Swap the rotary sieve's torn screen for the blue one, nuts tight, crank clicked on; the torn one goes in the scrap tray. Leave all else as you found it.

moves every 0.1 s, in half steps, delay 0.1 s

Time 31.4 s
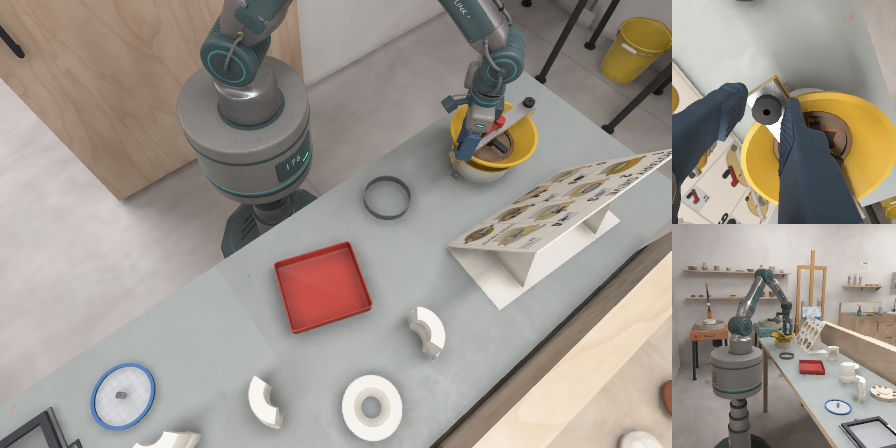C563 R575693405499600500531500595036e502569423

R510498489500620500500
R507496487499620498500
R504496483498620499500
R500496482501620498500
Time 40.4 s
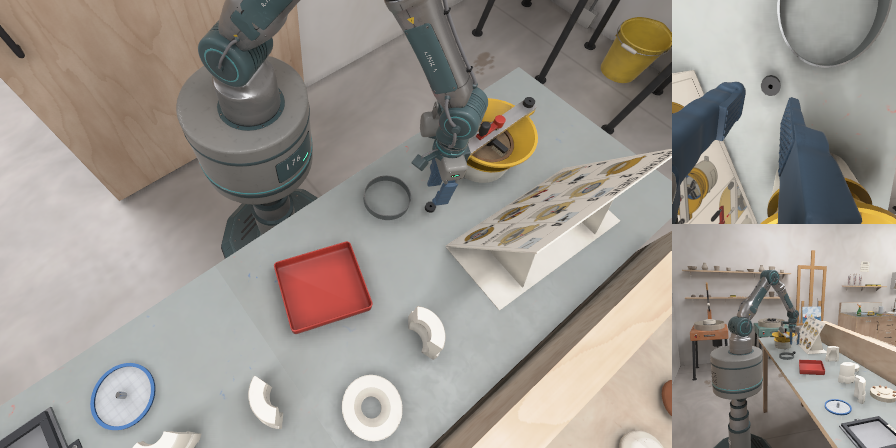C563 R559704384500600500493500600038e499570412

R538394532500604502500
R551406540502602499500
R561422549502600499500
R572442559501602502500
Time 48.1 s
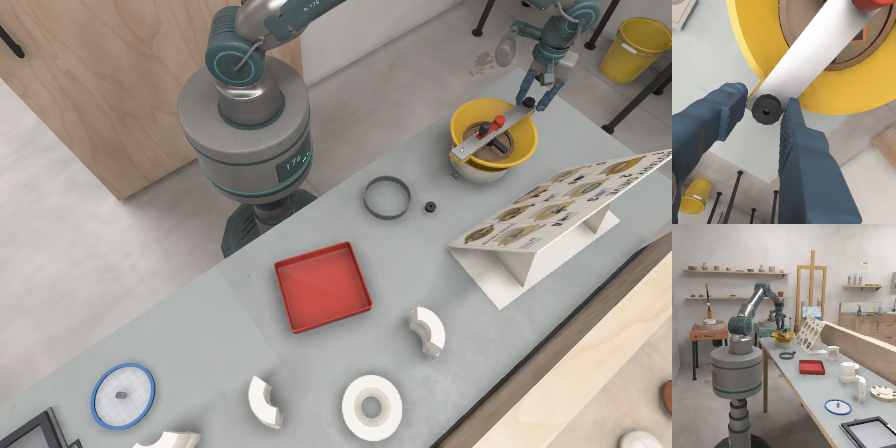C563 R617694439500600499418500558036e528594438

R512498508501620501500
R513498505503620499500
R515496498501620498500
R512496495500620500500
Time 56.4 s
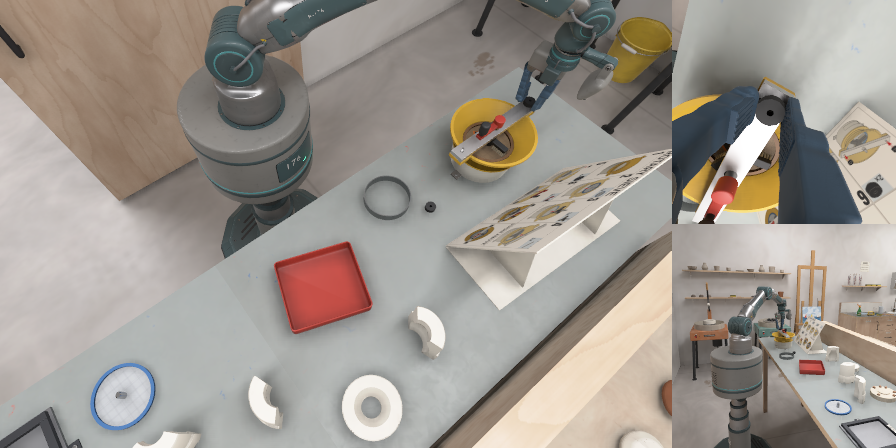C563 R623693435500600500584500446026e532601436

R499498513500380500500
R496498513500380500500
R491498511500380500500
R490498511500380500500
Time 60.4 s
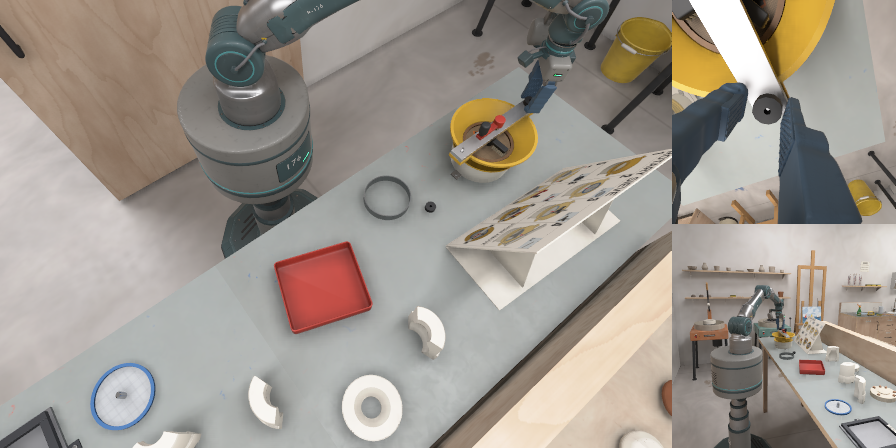C563 R621693441500600500516500599036e530598439

R510496487500620500500
R507498485500620500500
R506498484500620500500
R502496483499620497500
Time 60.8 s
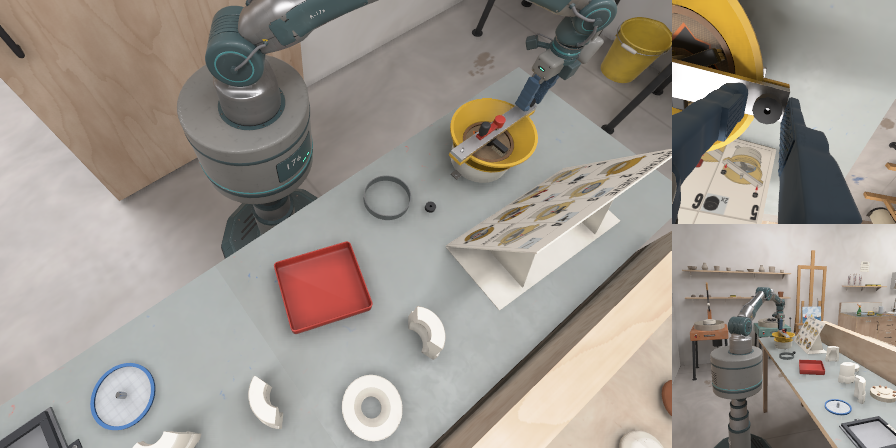C563 R624693439499600500587501549036e532602438

R492498483501620498500
R487498485500612500464
R490498491500570500500
R495498498500526500500
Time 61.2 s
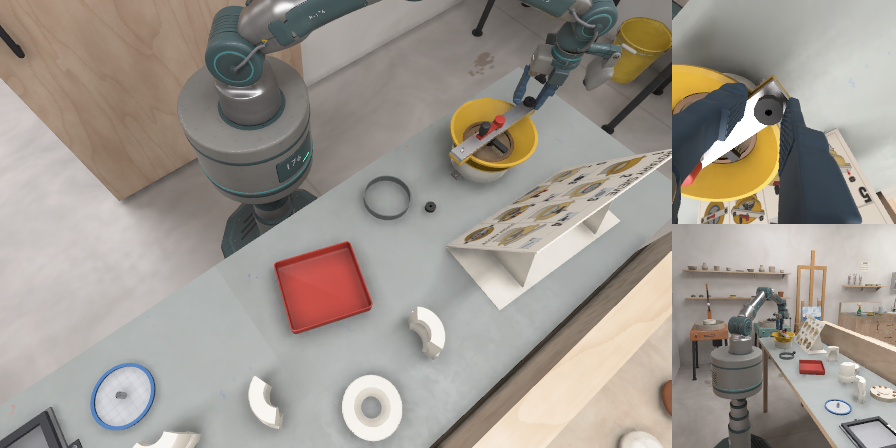C563 R624693435500600501593500464036e532601436

hold
hold
hold
hold
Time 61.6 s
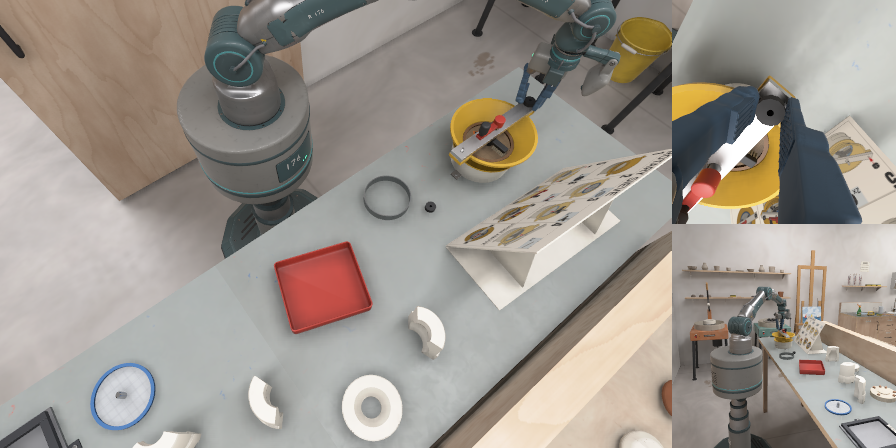C563 R623693435500600500589500454026e532601436

hold
R498496505500450500500
R499496512500400500500
R499496513500380500500
R496496513500380500500
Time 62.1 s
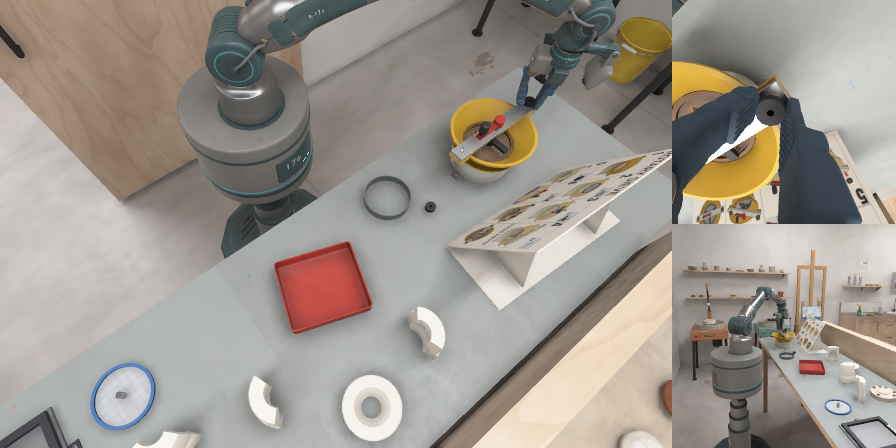C563 R624693436500600500599500488026e532601437

R491496513500380500500
R490496511500378500500
R488496509500378500500
R485496507499380499500
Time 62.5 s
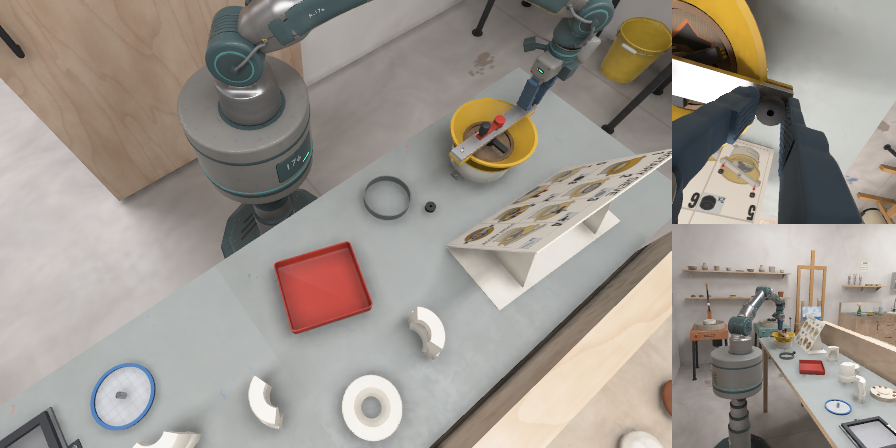C563 R623693439500600500571500570026e531600438

R483496504499380498500
R483496500500380500500
R484496498498380500500
R484496494498380500500
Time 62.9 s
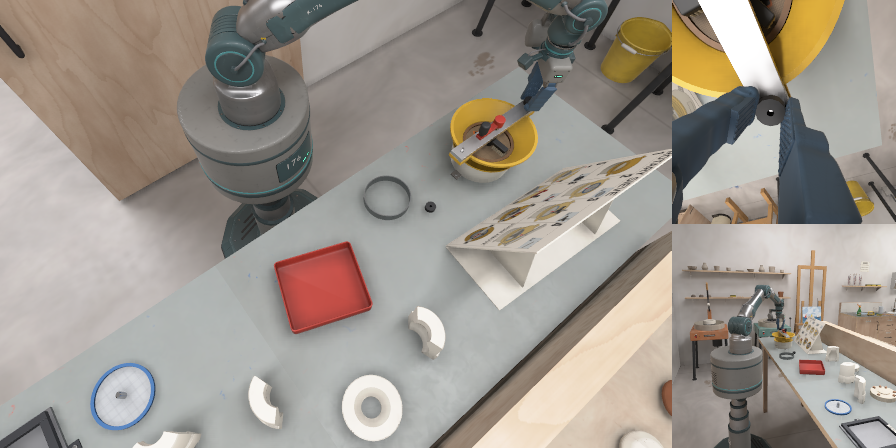C563 R620693440500600500489500599026e530597438

R486496491498380499500
R487496490498380499500
R490496487499380499500
R493496486499380498500
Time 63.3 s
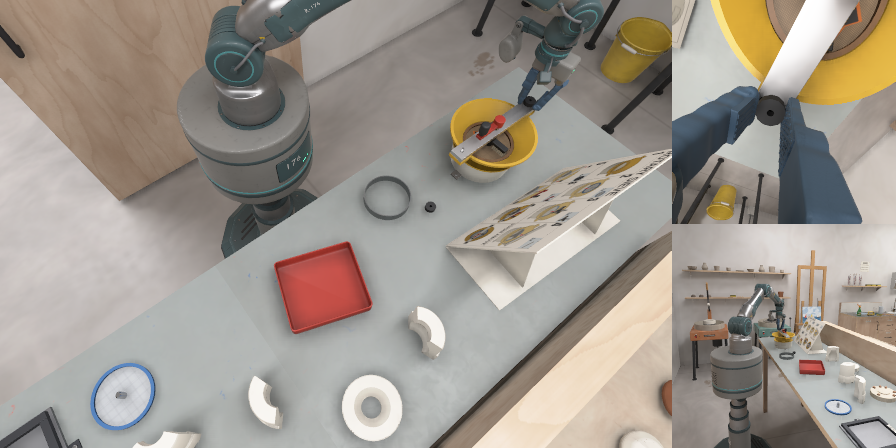C563 R618693439500600501416499554026e528595438

R496496484497380499500
R498496486497380496500
R501496486498380496500
R504496487499380497500
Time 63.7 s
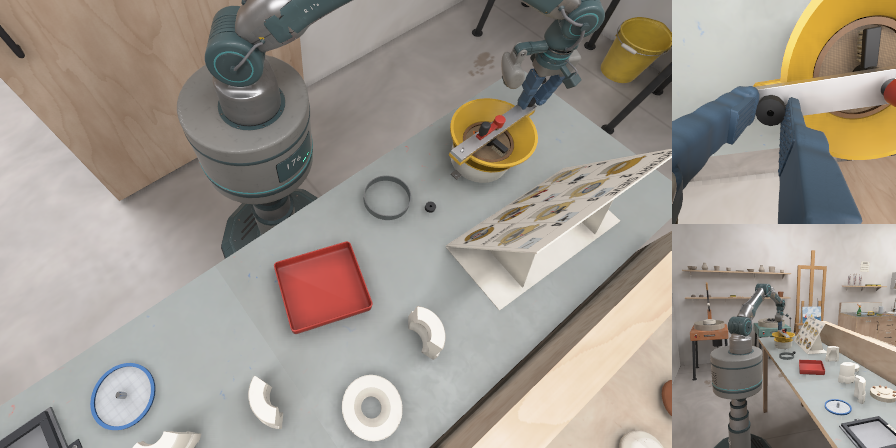C563 R617693436499600500405499468026e528595436

R508496491499380497500
R508496491500388497510
R504496495501428497500
hold
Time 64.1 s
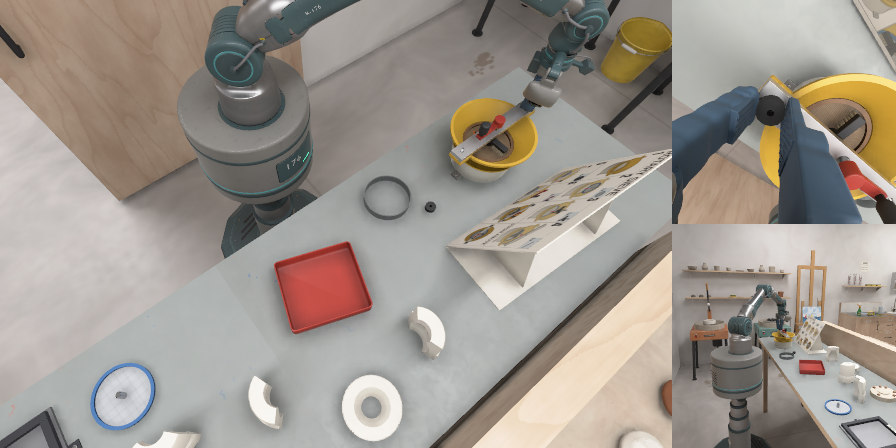C563 R619693434499600500464499407026e529597436

R498496499
R496496501501510498500
R490496501500550500500
R484494501500594500500
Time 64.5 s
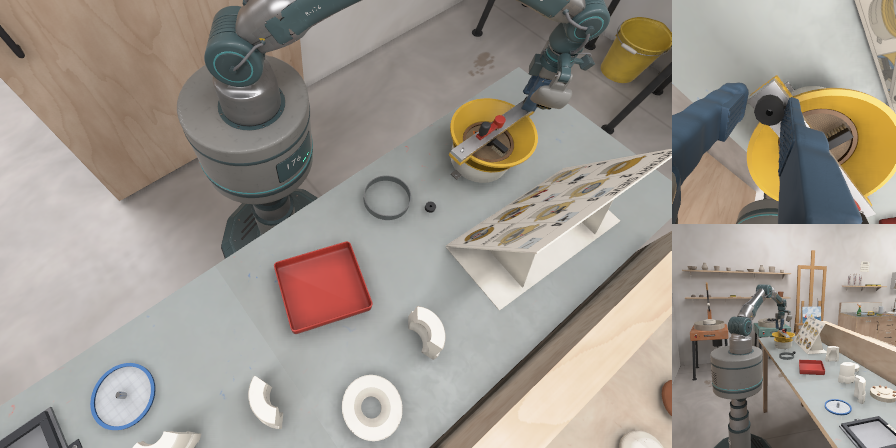C563 R620693433500600500473500404036e529596435

R483494505500616500500
R484496512500620500500
R490498515500620500500
R493498517500622500500
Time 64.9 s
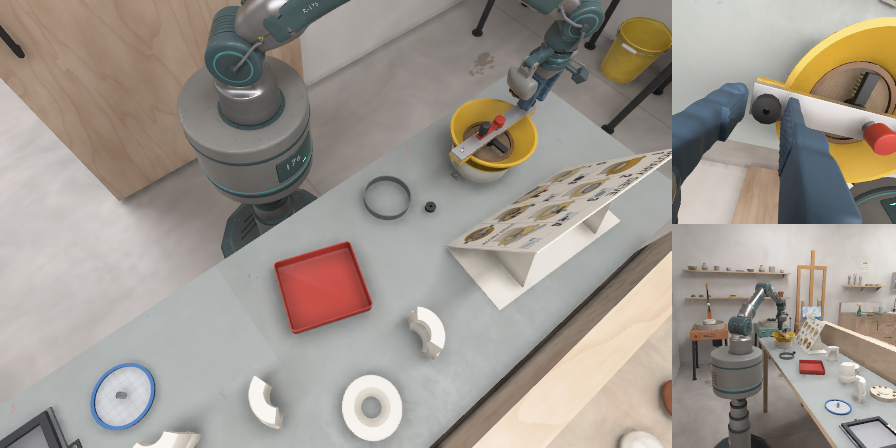C563 R617693435500600500413500451036e527594436

R497496518502622501500
R499496516502620500500
R502498514500620500500
R508498514500620500500
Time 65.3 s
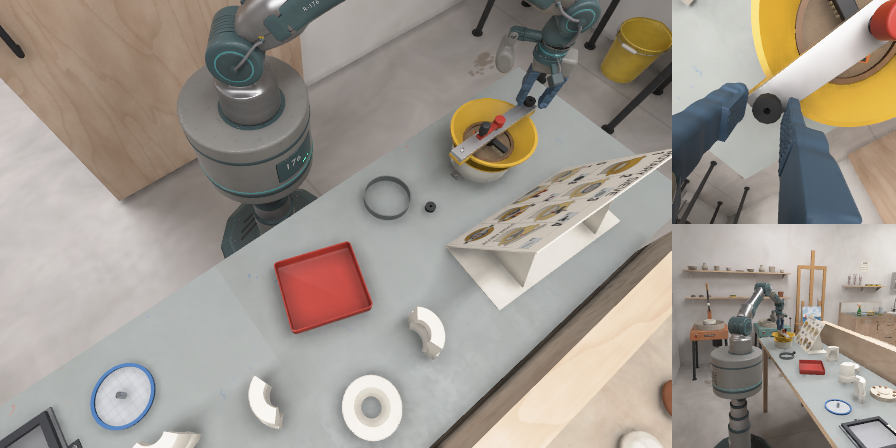C563 R617693438500600500407500538036e527593438

R511496512502620499500
R512496508503620500500
R512498502502620501500
R515498500500620500500
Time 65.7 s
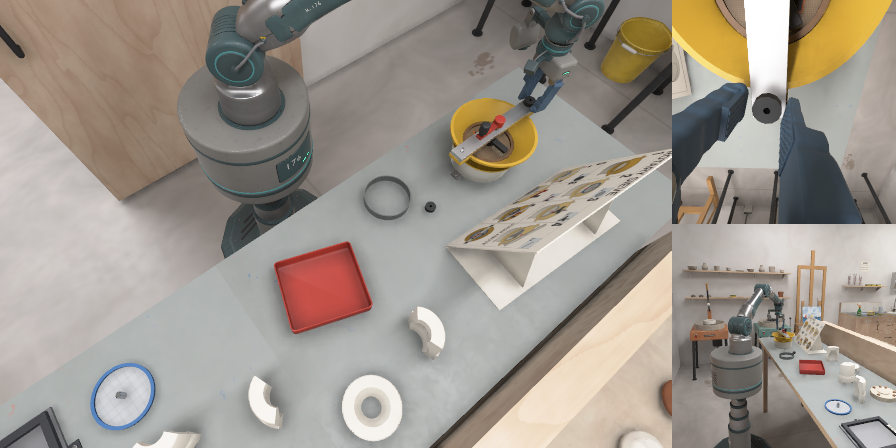C563 R619693441500600500472500596036e529596439

R512498497500620500500
R511496492500620500500
R510496487500620500500
R508498487500620500500
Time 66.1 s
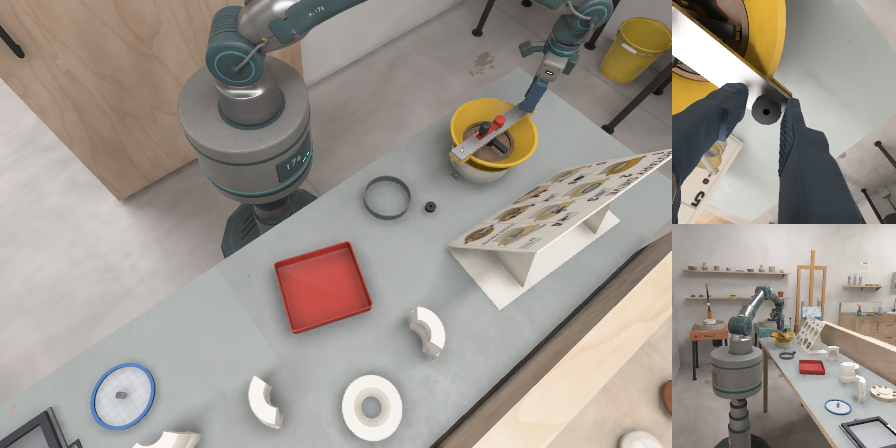C563 R623693440499600500557501582036e532600439

R505498486500620497500
R501496482499620497500
R492496483500620500500
R491498485500612500464
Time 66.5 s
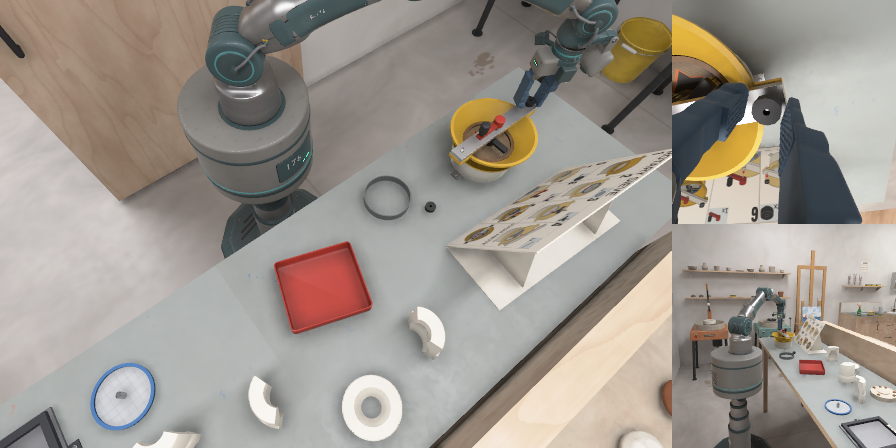C563 R625693437500600500600500506036e532602437

R490498491500570500500
R493496498500526500500
R496496500
hold
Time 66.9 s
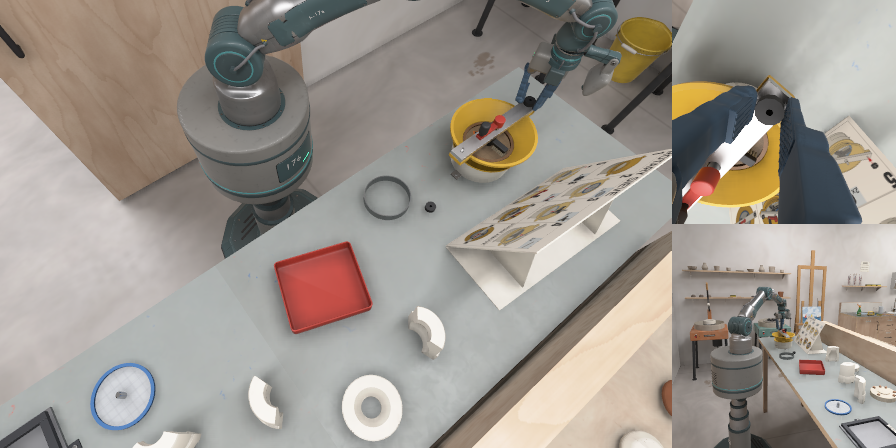C563 R624693435500600500589500454027e532601436

hold
hold
hold
R498496505500450500500
R499496512500400500500
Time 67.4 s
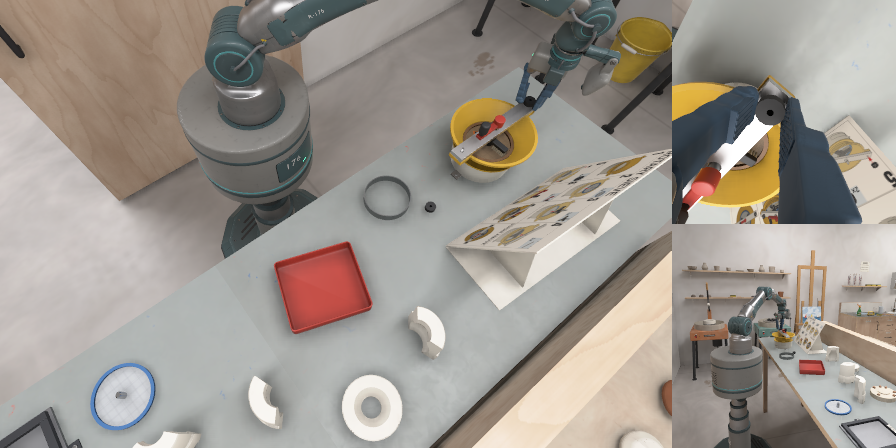C563 R623693435500600500589500454026e532601436

R497496514500380500500
R494496513500380500500
R491496513500380500500
R488496511500380500500
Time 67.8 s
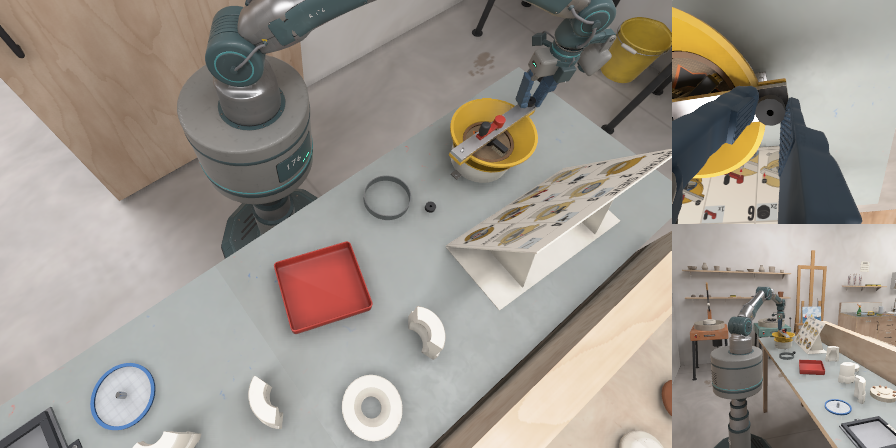C563 R624693438500600500595500533026e532601438

R486496508500380500500
R485496507500380500500
R483496504498380501500
R483496500498380501500
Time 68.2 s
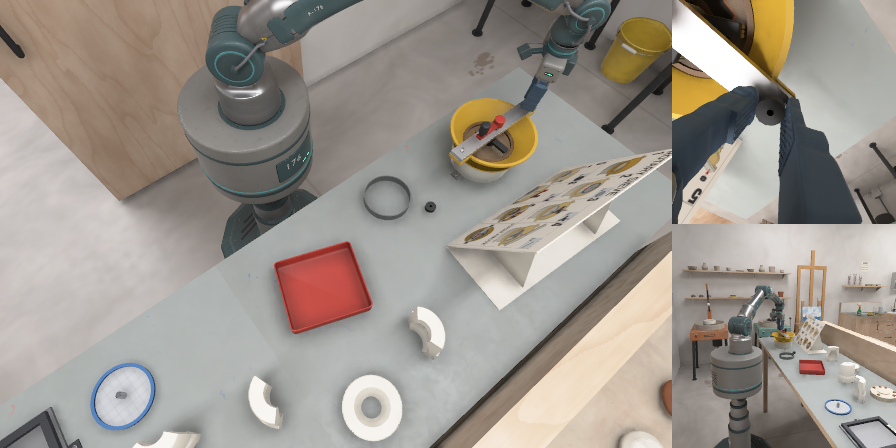C563 R622693440501600500534500594026e530598438

R481496496500380500500
R482496494498380500500
R484498491497380501500
R487496490497380501500
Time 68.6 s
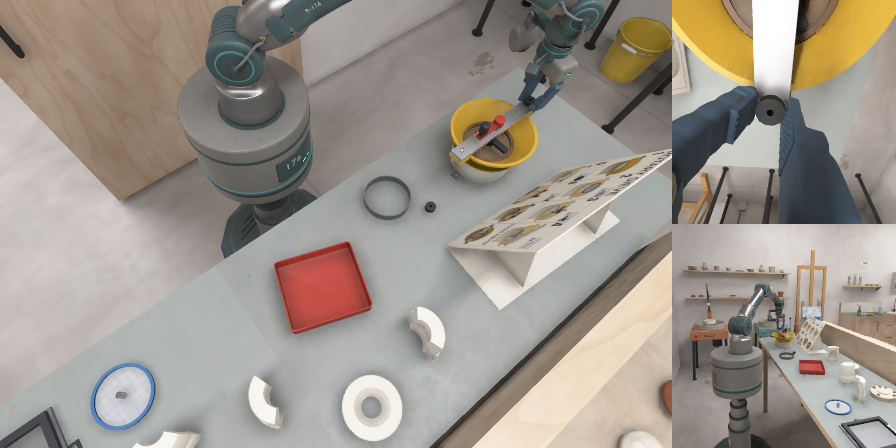C563 R619693440501600501447500585026e528595438

R490498487497380500500
R493498486497380499500
R496498484497380499500
R498498484498380498500
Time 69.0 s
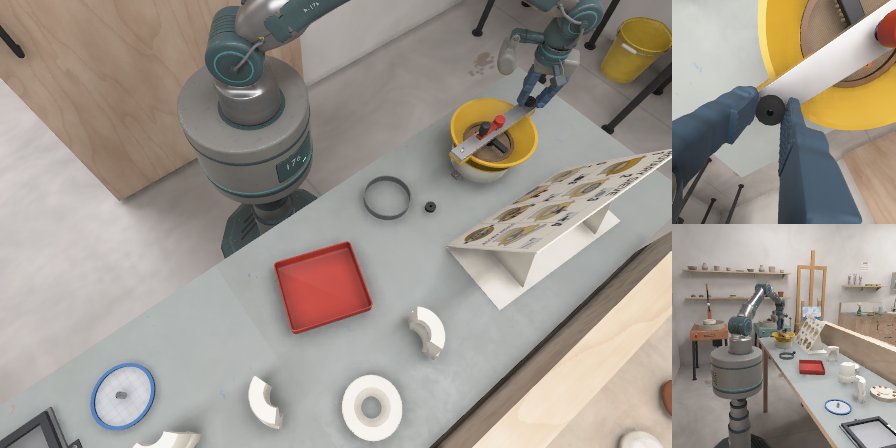C563 R617693437499600501401499512026e528594437

R501498486498380498500
R504498489499380497500
R508498491499380497500
R508496491499388499500
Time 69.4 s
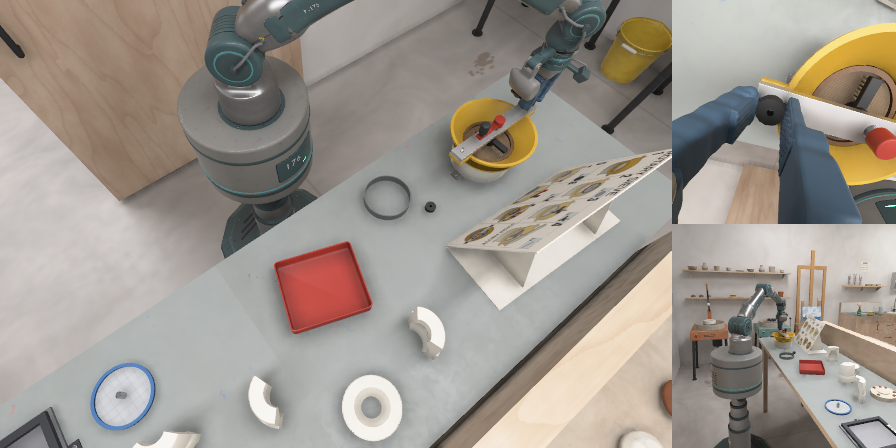C563 R618693435500600500428500430026e528595436

R504494495500428500500
R500492500
hold
R498494499499500498500
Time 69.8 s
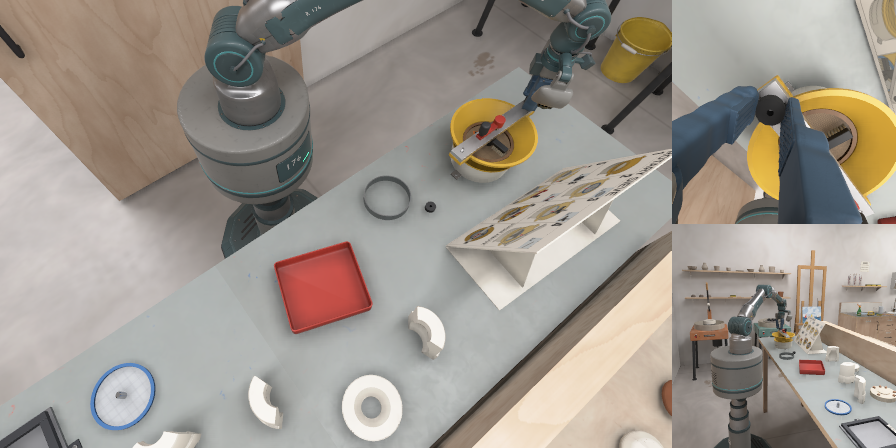C563 R620693434499600500475500403026e529597435

hold
hold
R496484501
R497472503500504500500
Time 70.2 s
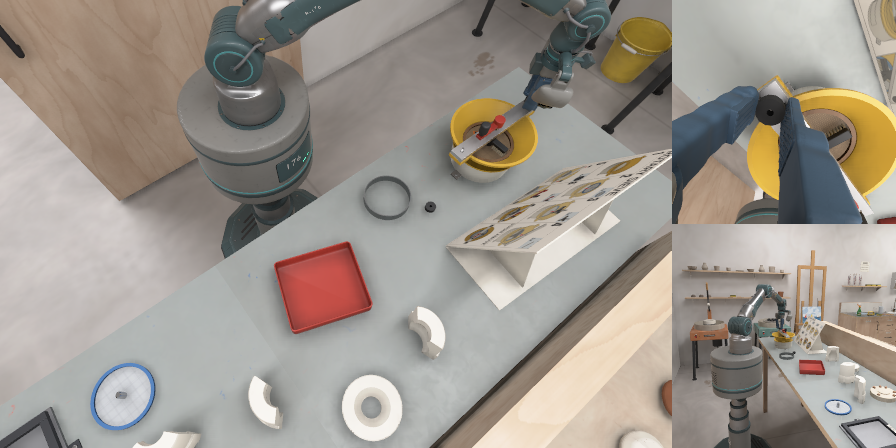C563 R620692433500600500475500403026e529596435

R495462512500518500500
R492464529500536500500
R488484559500558500500
R486512584500574500500
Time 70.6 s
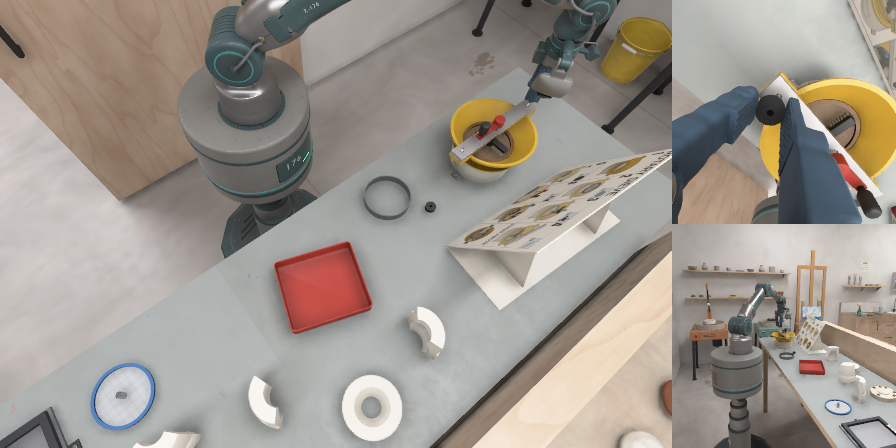C563 R619686436500600500462500408026e527594437

R486534596501582502500
R485544594501586502500
R485558584503588500500
R486570577501588498500
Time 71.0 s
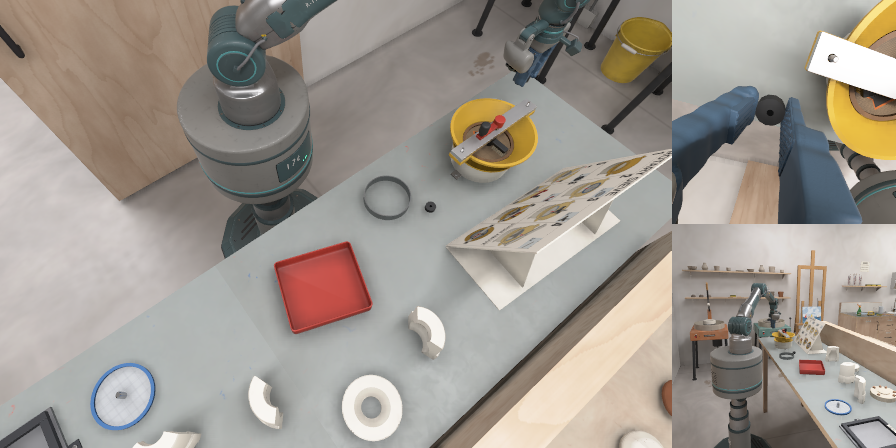C563 R617692456499600499417499445026e528595446

R488584562500588500500
R492592548500588500500
R495594530502586498500
R495588516502576498500
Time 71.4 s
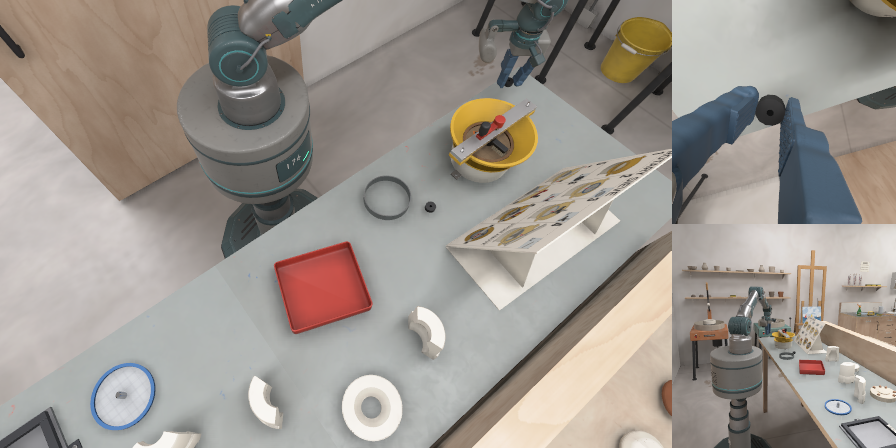C563 R615710469499600499400499507026e531602454

R495566505502552500500
R496542501502526499500
R497520499501510497500
R497510499
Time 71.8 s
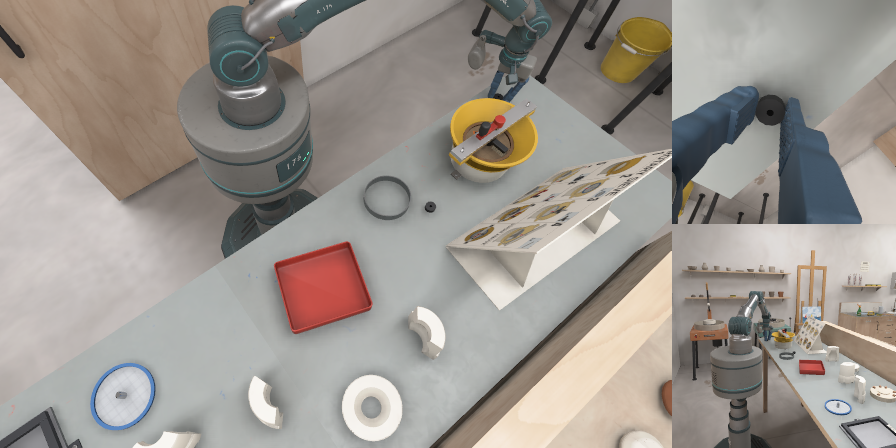C563 R615726472499600500411499546026e535610455

R497500499500500500500
hold
hold
R497498499500500500512
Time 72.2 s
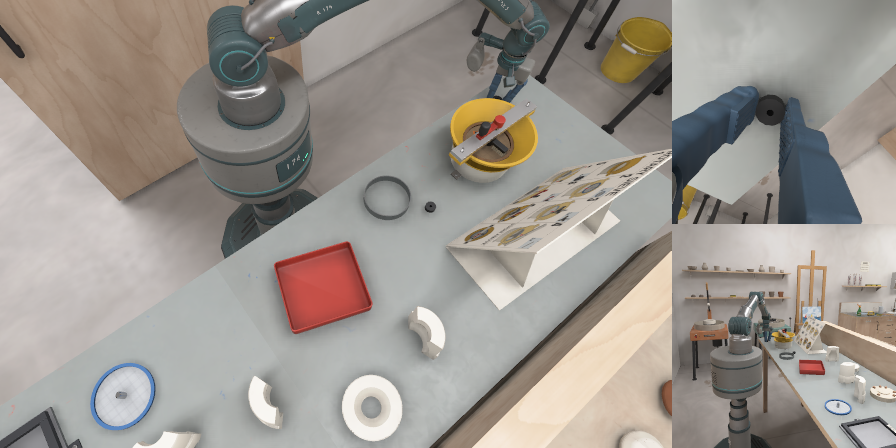C563 R615727472500600500412500547026e535611455

R497496499
hold
hold
hold
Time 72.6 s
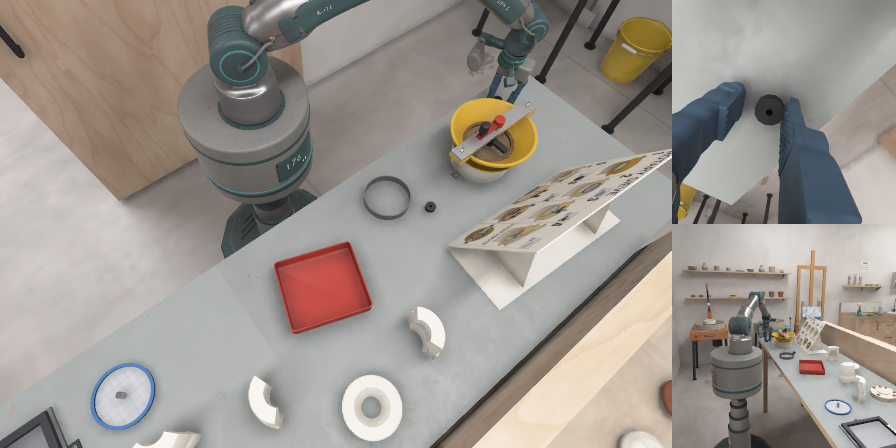C563 R615727472500600500412500547038e535611455

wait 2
R494470501
R492442502
R489412497499504498500
R489398488500510500510
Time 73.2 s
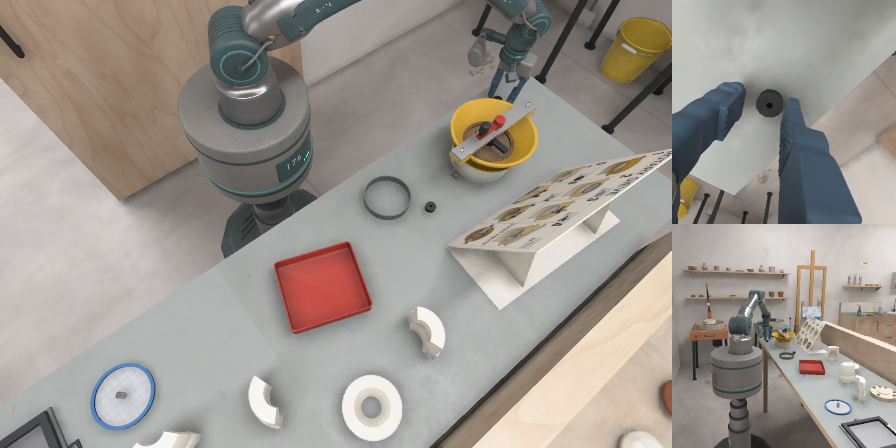C563 R614721472500600500412500547038e533607455

R486392476500514500500
R482396462501520502500
R473406446499522503500
R468418432498522501500
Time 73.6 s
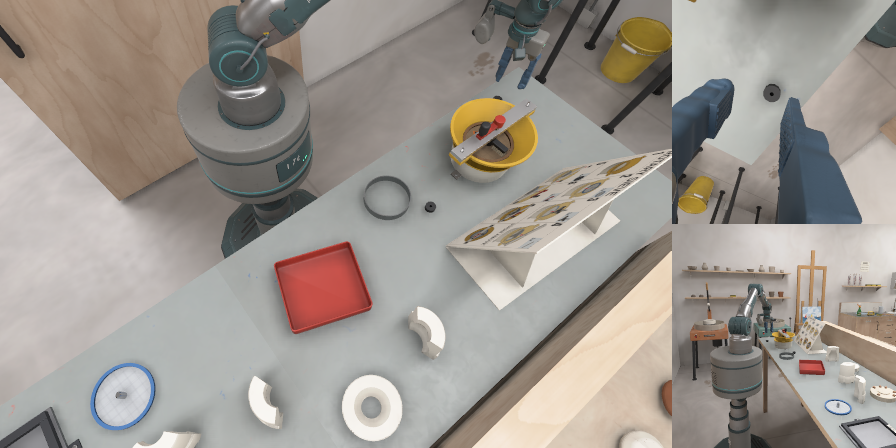C563 R612700467500600500417500556048e526594452

R463434420500522500500
R461446411500522500500
R458460404499520501500
R455468402499520501500
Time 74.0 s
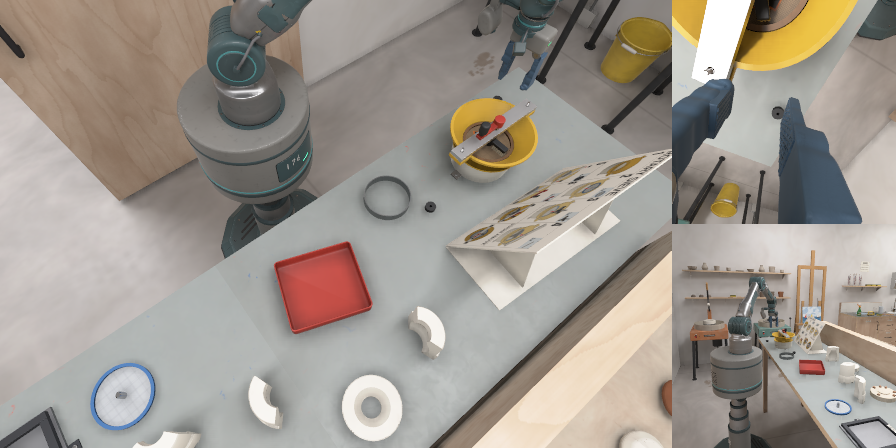C563 R605685451501600500427500569048e517581443

R456476402499520501500
R457486405499518501500
R465510427500512500500
R477536452500504500500
